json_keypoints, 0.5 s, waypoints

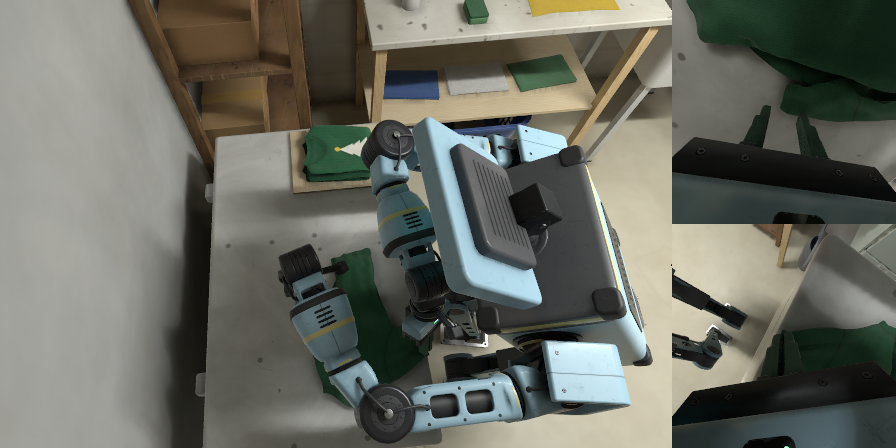R 301 159 885, -10 40 -91, 66 71 25, 4. L 573 63 902, 0 0 -100, -14 99 0, 37. Base. Camera 467 416 1940, 4 -47 -88, -100 -4 -3
{"right": {"points": [312.9, 110.2, 994.4, 293.5, 150.1, 882.3, 309.2, 167.2, 888.2]}, "left": {"points": [573.0, 62.8, 1022.0, 569.4, 90.9, 901.9, 577.2, 34.3, 902.0]}, "base": [0.0, 0.0, 0.000]}

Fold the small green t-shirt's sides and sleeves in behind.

{"right": {"points": [313.0, 110.3, 994.3, 293.0, 149.6, 882.0, 310.0, 168.0, 888.3]}, "left": {"points": [574.1, 63.8, 990.1, 570.5, 91.8, 870.0, 578.2, 35.2, 870.2]}, "base": [0.0, 0.1, 0.000]}
